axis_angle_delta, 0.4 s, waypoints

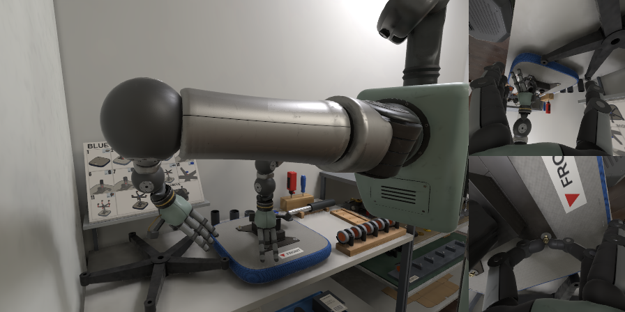R 479 -3 77, 0 0 -100, -73 68 0, 4, tips 0 -13 129, 23 96 135, 0 9 131, -23 91 138. L 523 291 223, 7 -54 -84, 99 13 0, 126, tips 0 76 145, 23 -74 147, 0 -74 147, -23 -74 147. Base. Camera -57 690 568, 69 -70 -17, -71 -70 -2

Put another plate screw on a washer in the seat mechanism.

right position: 0.0 0.0 -0.5; gripper: 0.0; thumb: 0.0 0.2 -0.1; index: 0.0 0.0 0.0; middle: 0.0 -0.3 -0.2; ring: 0.0 0.0 0.0
left position: 0.0 0.0 0.0
base: 0.0 0.0 0.0
